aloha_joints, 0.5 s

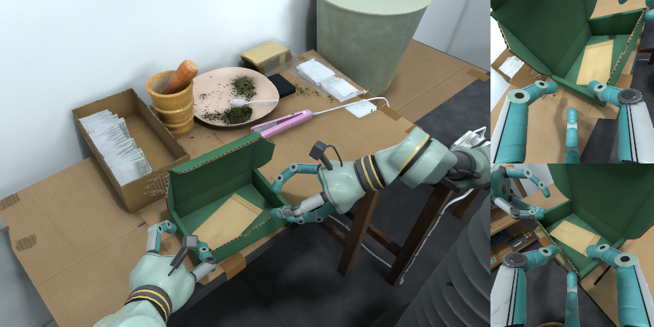R joints 30 -5 -61 104 28 -80 170, 459 228 72, 56 62 -55, 41 -78 -46, 51, tips 0 -34 146, 29 17 146, -29 17 146. L joints 14 32 28 83 112 -106 58, 517 416 57, 61 -62 -49, -72 -69 -2, 54, tips 0 37 147, 29 -17 146, -29 -17 147. Torso joints 325. Base. Camera 179 539 619, 54 -43 -72, -64 -77 -2
[0.250, 0.553, 0.487, 1.457, 1.954, -1.857, 1.013, 0.38, 0.000, 0.037, 0.147, 0.029, -0.017, 0.146, -0.029, -0.017, 0.147, 0.531, -0.088, -1.063, 1.807, 0.489, -1.395, 2.962, 0.36, 0.000, -0.034, 0.146, 0.029, 0.017, 0.146, -0.029, 0.017, 0.146, 0.325, 0.000, 0.000, 0.000]

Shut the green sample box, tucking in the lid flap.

[0.250, 0.552, 0.488, 1.455, 1.954, -1.858, 1.010, 0.36, 0.000, 0.033, 0.146, 0.029, -0.017, 0.147, -0.029, -0.017, 0.147, 0.530, -0.076, -1.010, 1.806, 0.524, -1.385, 2.903, 0.36, 0.000, -0.034, 0.146, 0.029, 0.017, 0.146, -0.029, 0.017, 0.146, 0.326, 0.000, 0.000, 0.000]
